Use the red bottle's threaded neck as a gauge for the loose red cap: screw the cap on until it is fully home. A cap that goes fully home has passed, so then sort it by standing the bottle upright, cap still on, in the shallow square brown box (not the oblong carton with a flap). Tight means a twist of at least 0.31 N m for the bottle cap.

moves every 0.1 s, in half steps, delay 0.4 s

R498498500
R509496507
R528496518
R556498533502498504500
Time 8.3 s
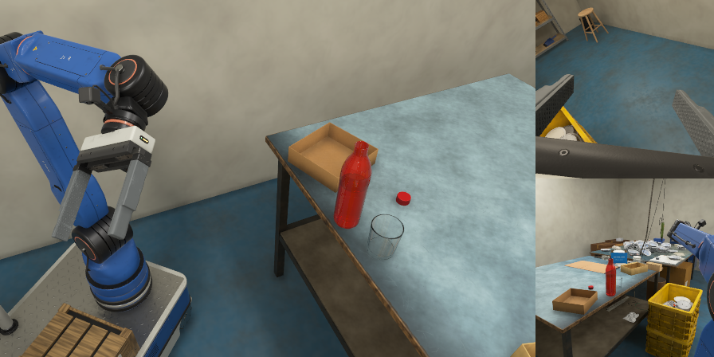C542 R433622351487539409415544531128

R583500550501496510497
R599500560502492516500
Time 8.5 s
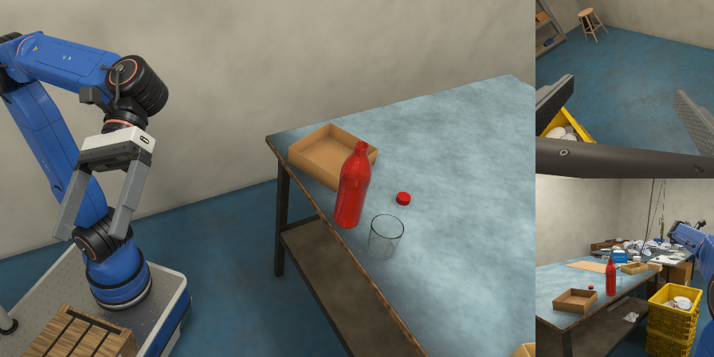C542 R433622351487539409415544531128

R605498565503490523493
R607498567507488527500
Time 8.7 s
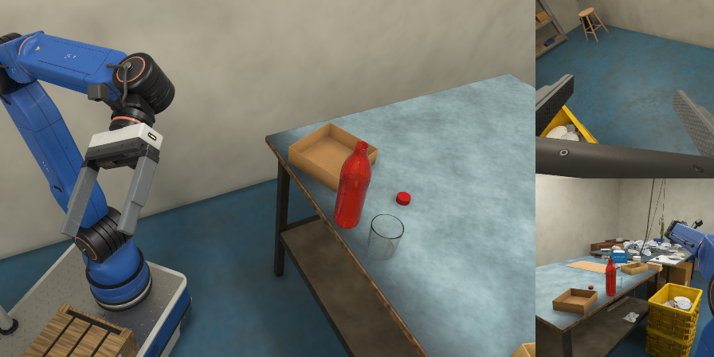C542 R439622355487539409415543530128

R609498568509488527492
R609500568513486528500
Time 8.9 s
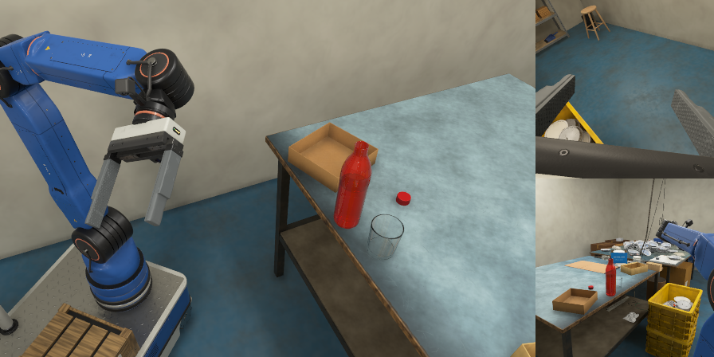C542 R446622360487538409413540529125

R610502570515486528493
R608502570519486526500
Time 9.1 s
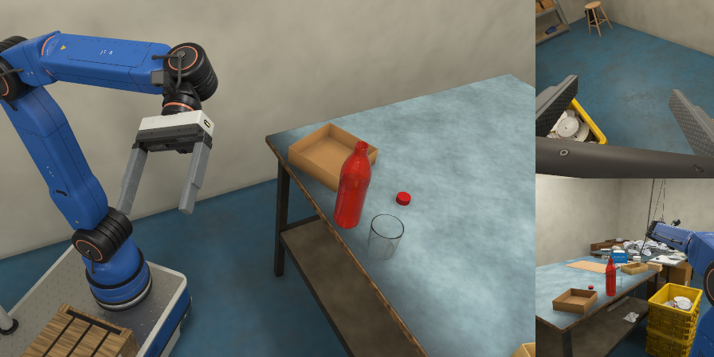C542 R461622368487539409408528525118

R608502570521484527493
R608502570523482525500
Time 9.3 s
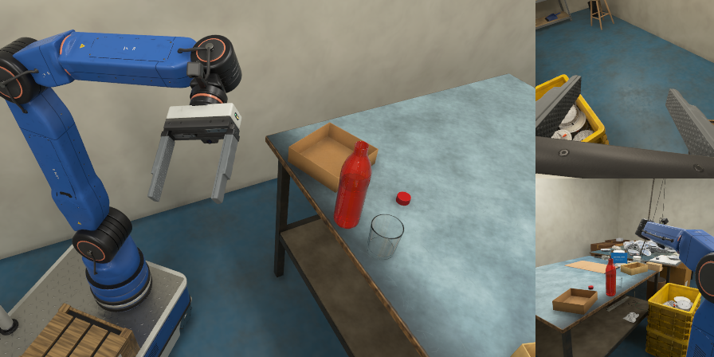C542 R469622374487541410405521523110

R608504570525482523493
R608504570527482523500
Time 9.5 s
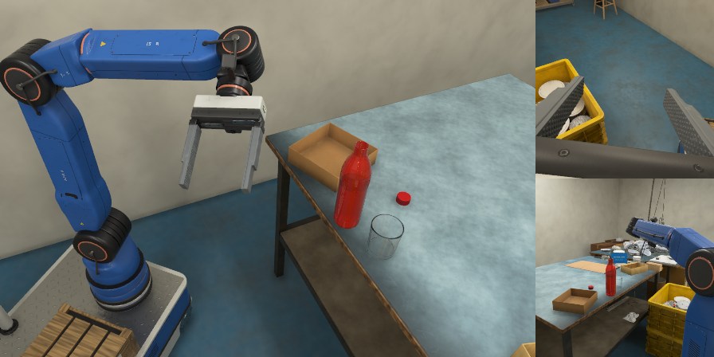C542 R481623381487545411402510519103

R610504570530480522493
R610504572530478520500
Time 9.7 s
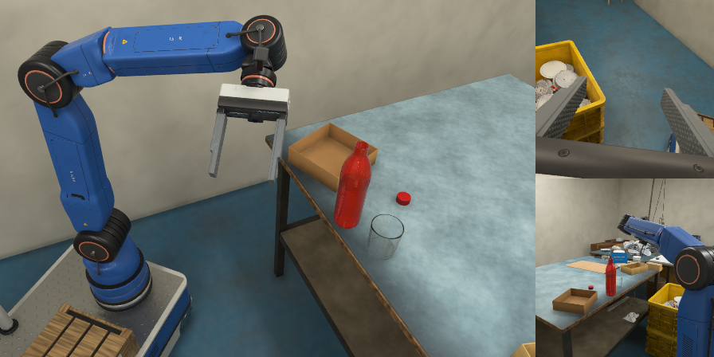C542 R493623389488550415401499514096

R608504572530478520492
R608504572530476516500
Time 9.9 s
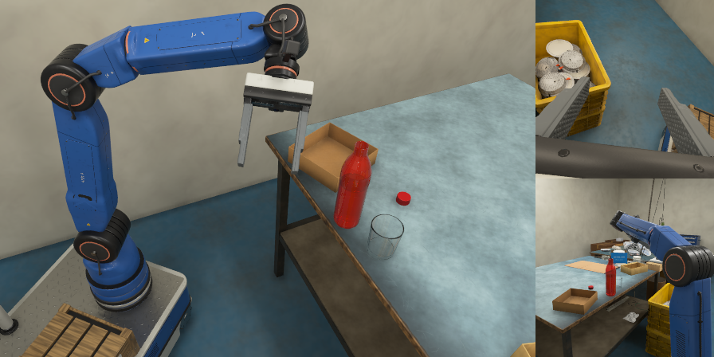C542 R507624398488559420401487505089

R610504570529476510493
R612502572527474497500
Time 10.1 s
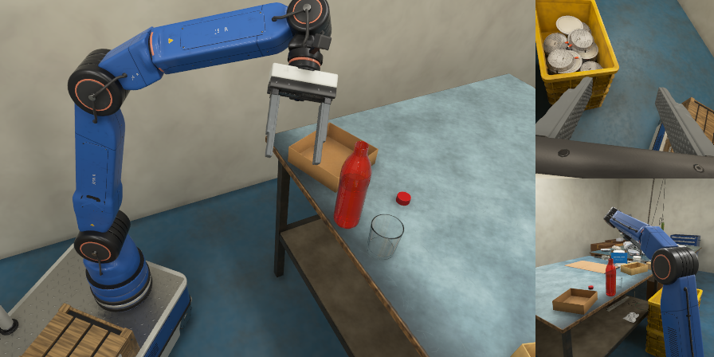C542 R516625404489565425402481498082

R618504573526470485494
R618500571523468473500
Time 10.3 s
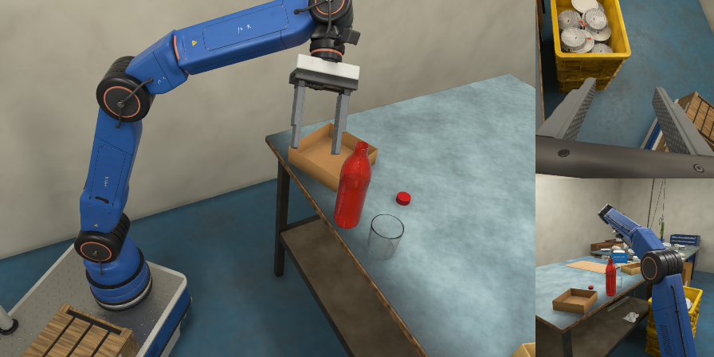C542 R528626412490572431404475487074

R620498571520466464500
R622498573519462462500
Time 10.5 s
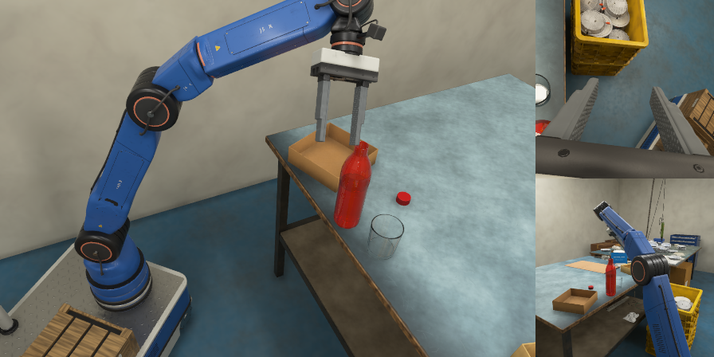C542 R543627422497580440407476473067

R622500575517460464500
R620512573516458470500
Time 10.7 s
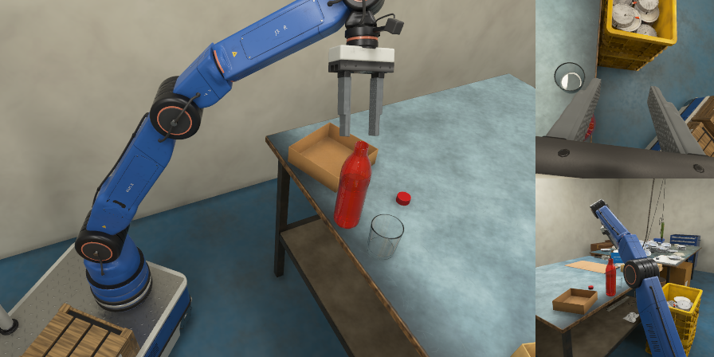C542 R556627429510585448409487461061

R614524572513456477500
R603544567512458487500
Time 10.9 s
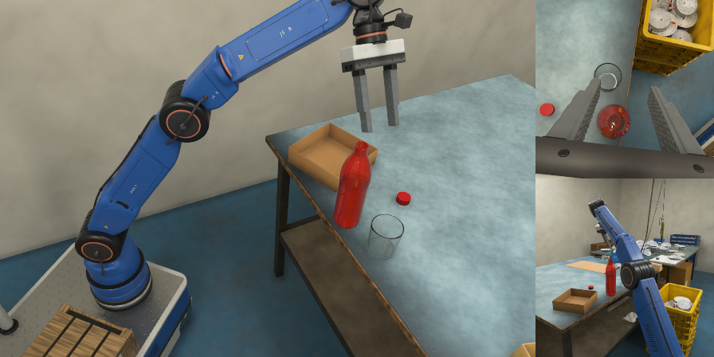C542 R565627435523586454412498452061

R591566561511458495500
R575588549507458505500
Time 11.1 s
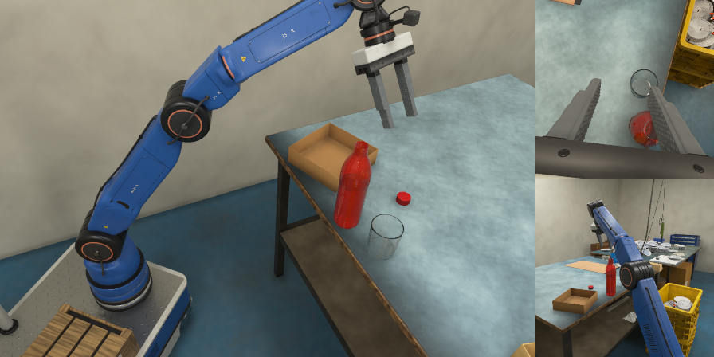C542 R581629445542584465423512437061

R554602539504460515500
R533616528503462523500
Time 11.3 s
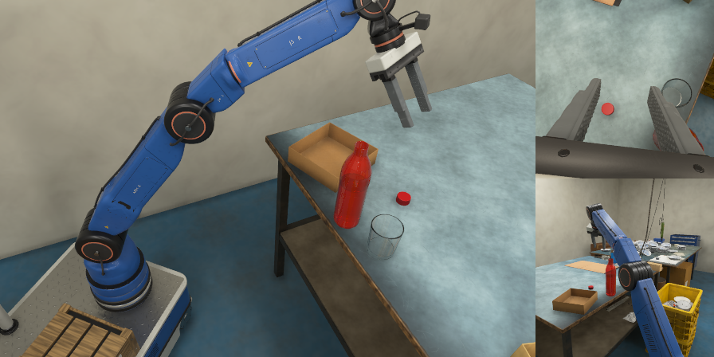C542 R590632451549583473431517429061

R516624518501464528500
R501626510500466532500
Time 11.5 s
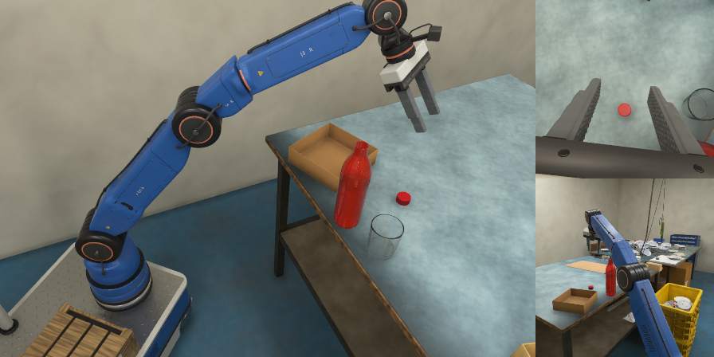C542 R599640457552584483443519420061

R493630505500468536500
R488626499498472536500
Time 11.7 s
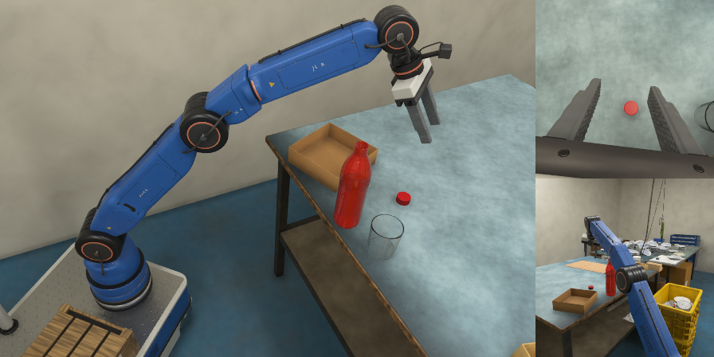C542 R604652461548587491453516413061

R486622498498480534500
R486602498499488528500
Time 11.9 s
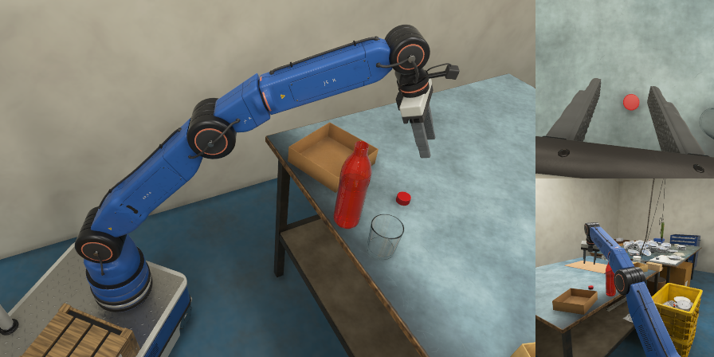C542 R606669463536593497466510407061

R490574499500494520500
R494540499501498512500
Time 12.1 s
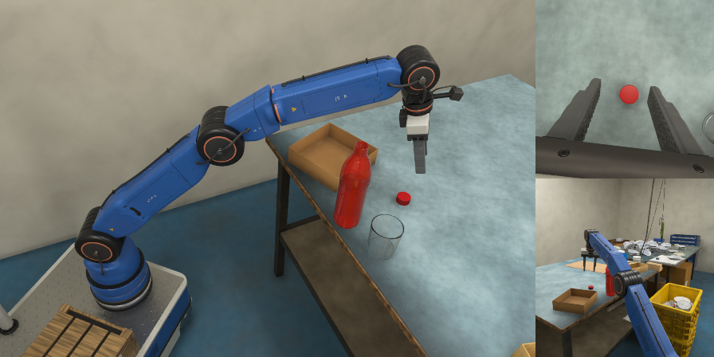C542 R605680463527596499473507404061

hold
hold
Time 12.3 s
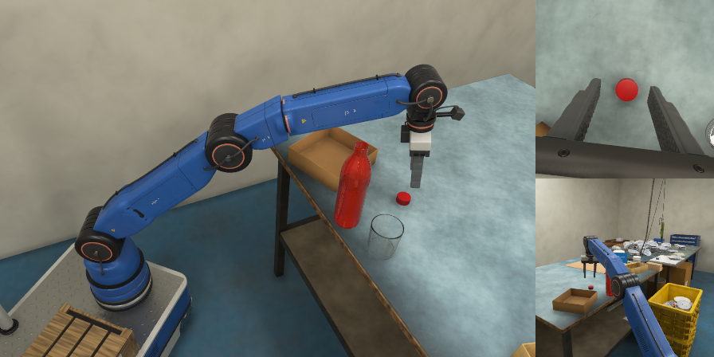C542 R604695463513599500479502402061

R496494500
hold
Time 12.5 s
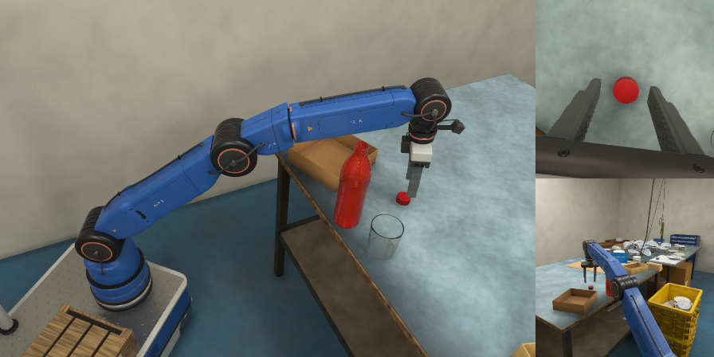C542 R603700463509600500480502402061

hold
R496502498
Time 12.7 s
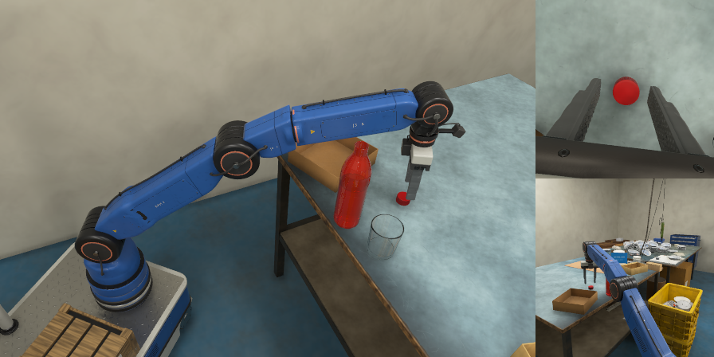C542 R603701463508600500480502402061

R494512497500500502500
R490524499499500506500
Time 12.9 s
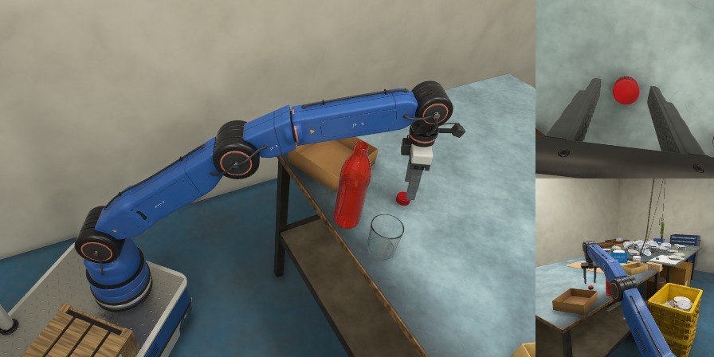C542 R603701463508600500480502402061

R488538499501500510500
R488538499501500510500
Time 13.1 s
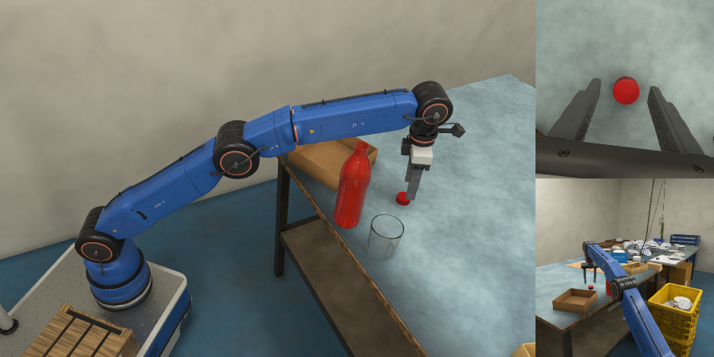C542 R603702463508600500480502402061

R490530497501500508500
R492514499
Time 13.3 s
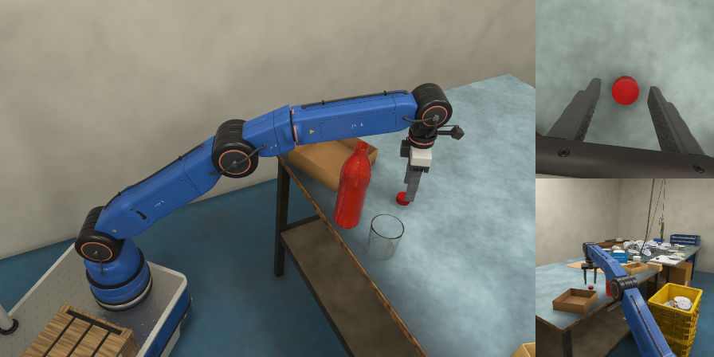C542 R603704463506600500480501402061

hold
R496494500
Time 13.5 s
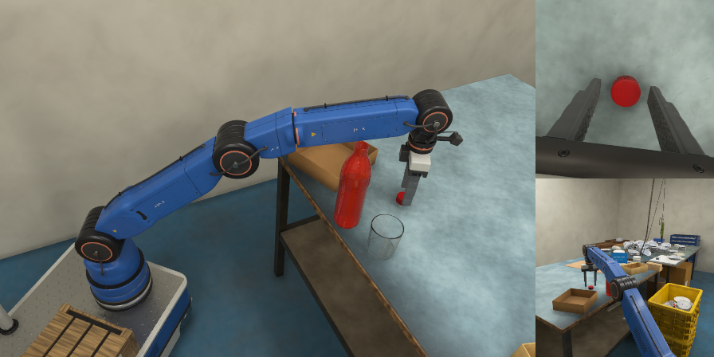C542 R602708463503600500480501402061

R498496500500500500460
R498496500500500500460
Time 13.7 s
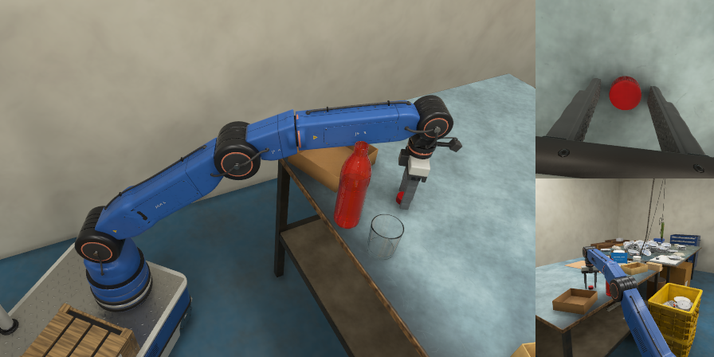C542 R601712463500600500480500402061

R498496500500500500460
hold
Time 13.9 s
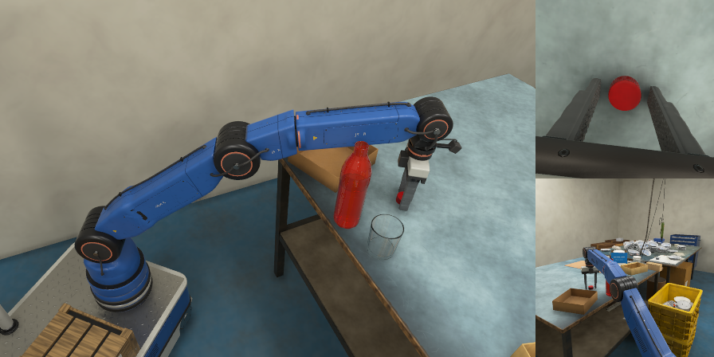C542 R601712463500600500480500402061

R498494498500500498460
hold
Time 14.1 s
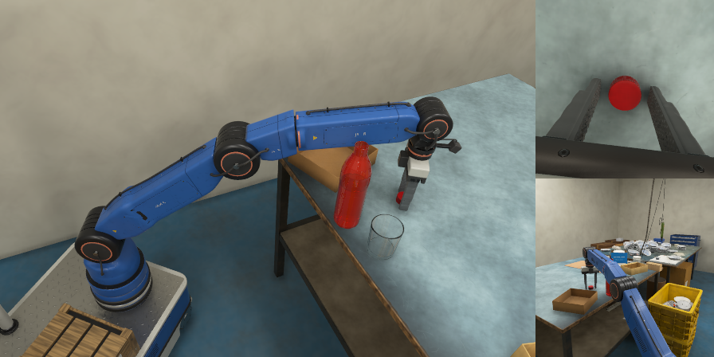C542 R601712463500600500480500402061

hold
hold
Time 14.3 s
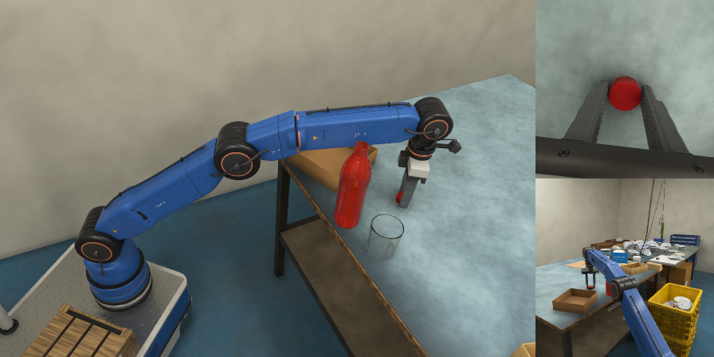C542 R601712463500600500480500402038

hold
hold
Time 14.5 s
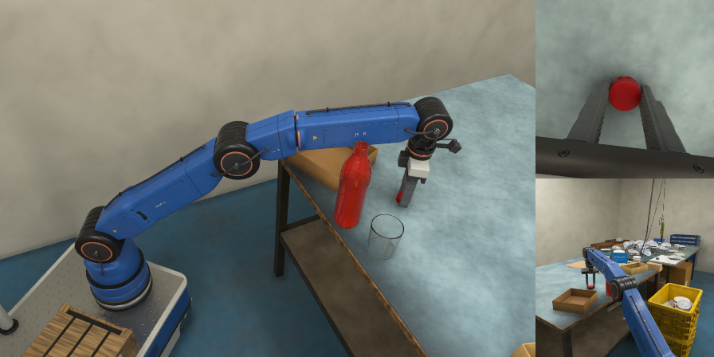C542 R601712463500600500480500402038

hold
hold
hold
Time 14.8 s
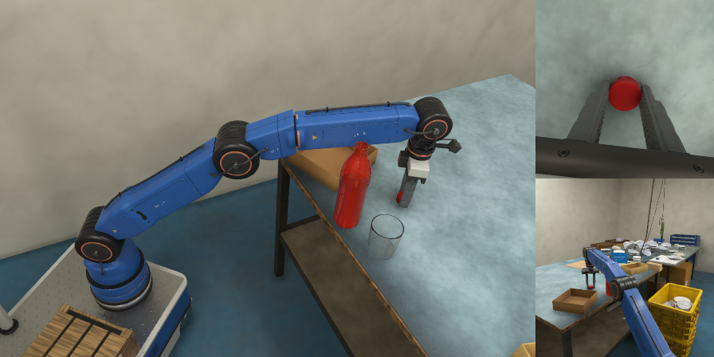C542 R601712463500600500480500402038

R496494500
R496490500
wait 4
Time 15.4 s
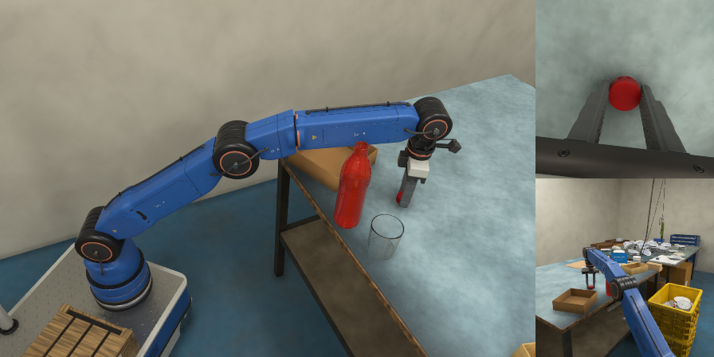C542 R601711463501600500480500402038

R496474498
R496448498500500498500
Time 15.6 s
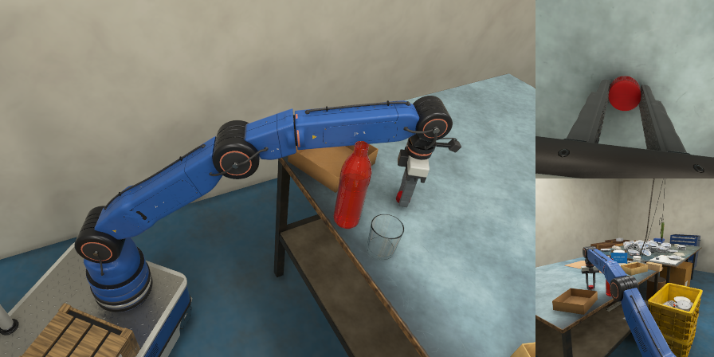C542 R601711463500600500480500402038

R492416497499502490500
R488392497500502482500
R481372494501502478500
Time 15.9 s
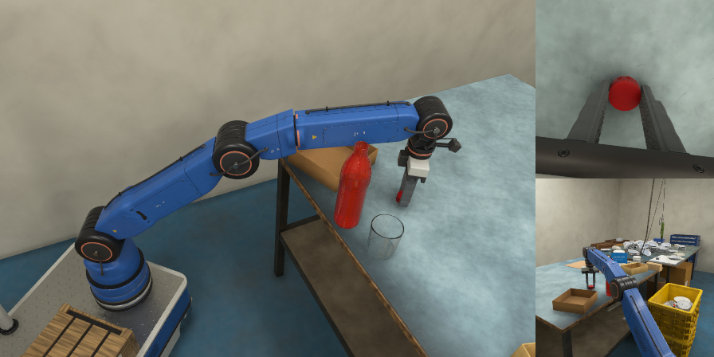C542 R601711463500600500480500402038

R477374491501504478500
R475376493501506478500
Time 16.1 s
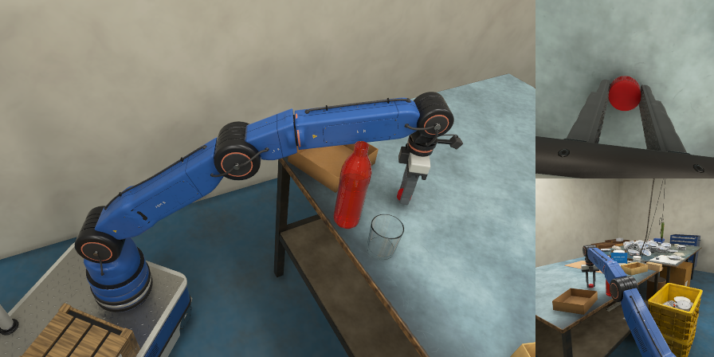C542 R601705463502600500480501402038

R471374492501506478500
R463378489500504480500
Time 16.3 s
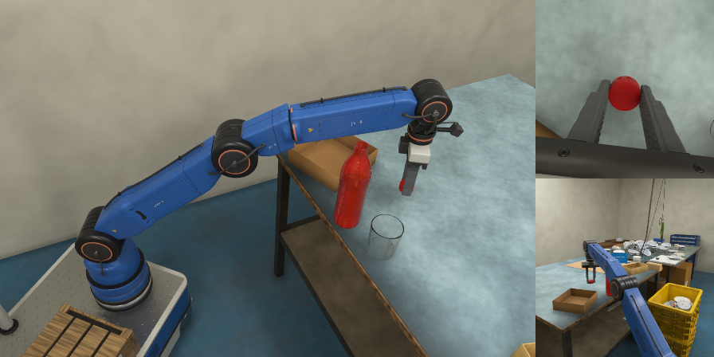C542 R600696463507600500479501402038

R449382486500504484500
R430394481501504494500
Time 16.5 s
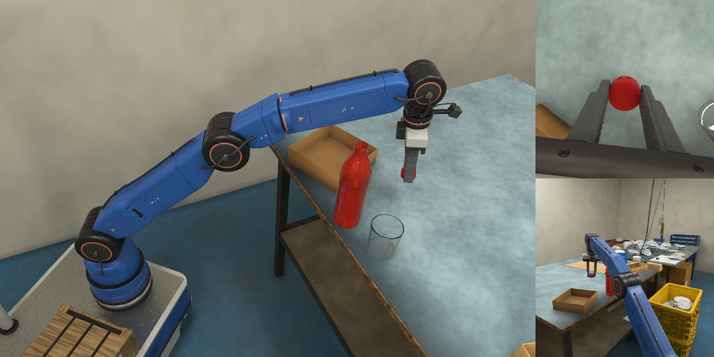C542 R598683462515599500478503402038

R414408477500504502500
R396430473500506514500
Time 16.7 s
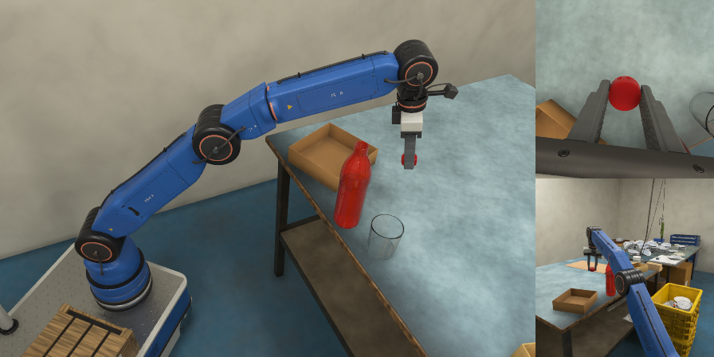C542 R594667461524597500476506403038

R382446474501506522500
R376464473501504528500
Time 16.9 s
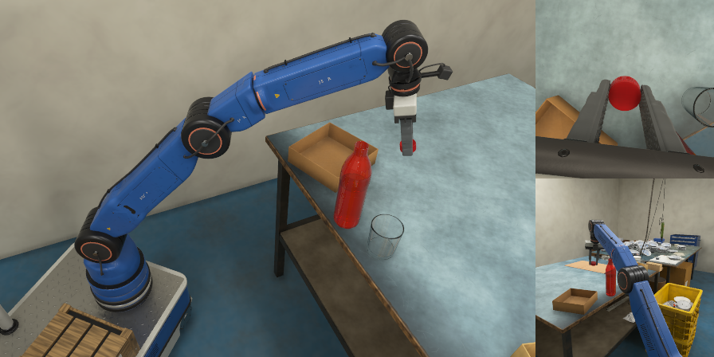C542 R590658460528596500475507403038

R378476473500504530500
R402488478501502524500
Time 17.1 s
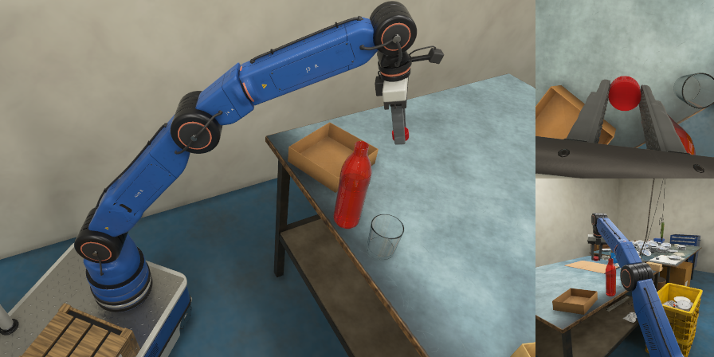C542 R582649458528596499474507404038

R431496484502502516500
R463498491
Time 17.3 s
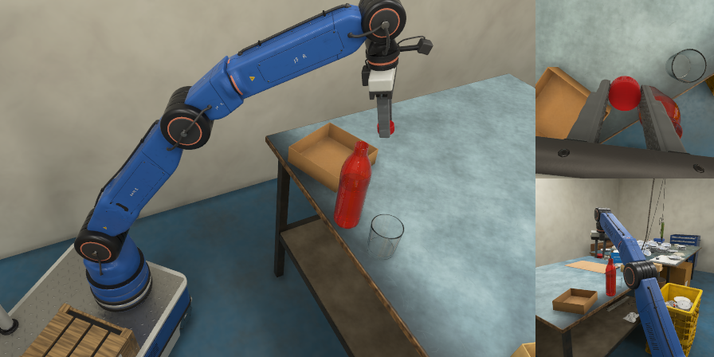C542 R567643454519598499471505404038

R484498496
hold
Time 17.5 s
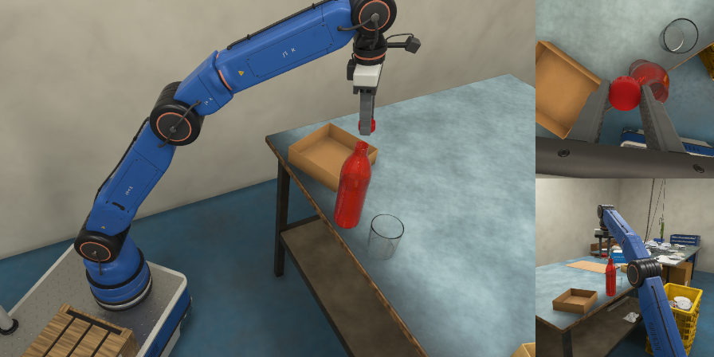C542 R555641452510600499469502405038

hold
R510498487487500490500
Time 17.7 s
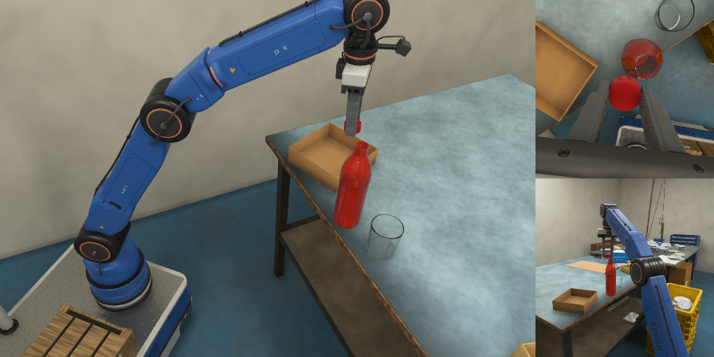C542 R550641451506600500469502405038

R521504476476500481500
R526510471469500474500
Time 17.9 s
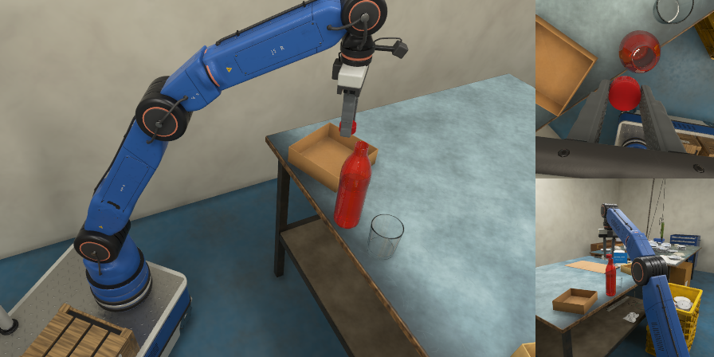C542 R548641450505600500469501405038

R530514467471500474500
R526510471480498481500
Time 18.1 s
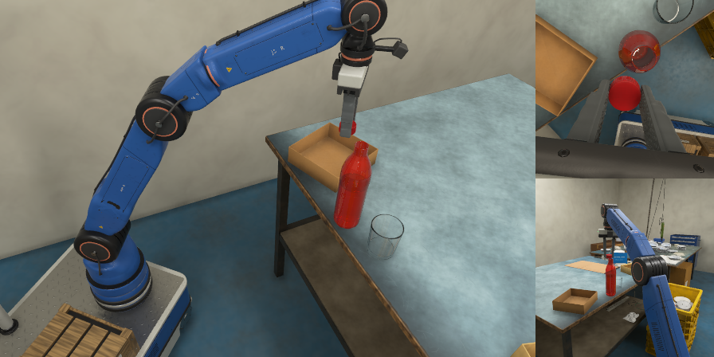C542 R548641450505600499469501405038

R521504474493500493500
R512498483507500507500
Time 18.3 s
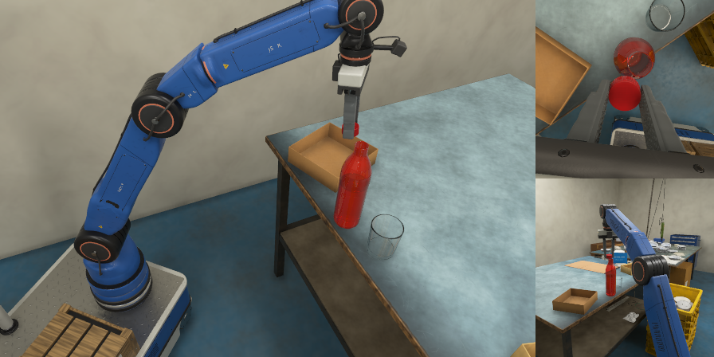C542 R551642448512599489468494405038

R507500491518500518500
R502504496525500523500
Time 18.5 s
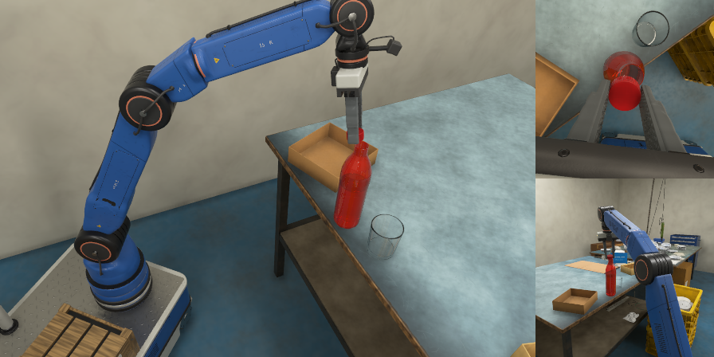C542 R554644445519597482468488406038

R498506496527500523500
R494506499520500517500
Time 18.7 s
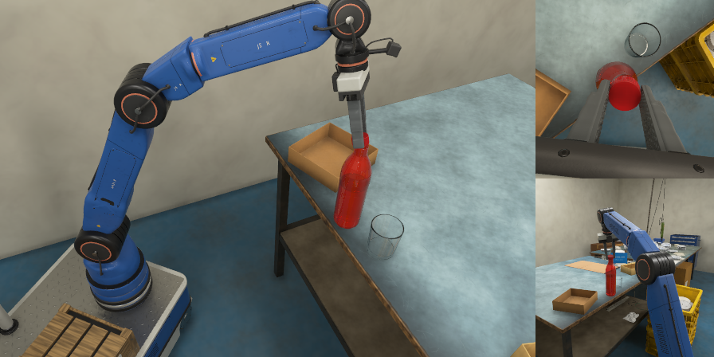C542 R556644442521595479467487406038

R492506501513500510500
hold
